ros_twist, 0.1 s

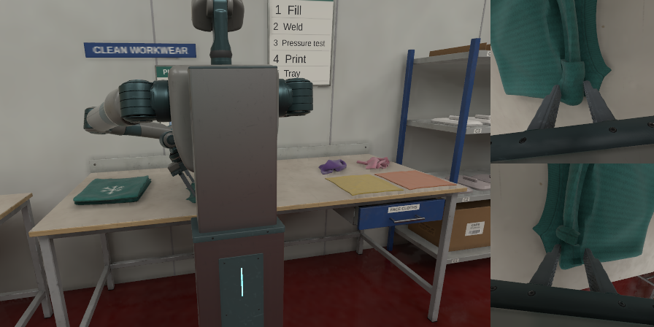R 413 69 851, 0 -44 -90, -1 -90 44, 46. L 626 68 851, -1 -45 -90, 1 90 -45, 46. Base. Camera -855 128 1285, 95 -20 -24, -21 -98 -2

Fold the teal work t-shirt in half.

right_twist: {linear: {x: 0.000, y: 0.000, z: 0.000}, angular: {x: 0.00, y: 0.00, z: 0.00}}
right_gripper: {position: 0.045}
left_twist: {linear: {x: 0.000, y: 0.000, z: 0.000}, angular: {x: 0.00, y: 0.00, z: 0.00}}
left_gripper: {position: 0.046}
cmd_vel: {linear: {x: 0.000, y: 0.000}, angular: {z: 0.00}}
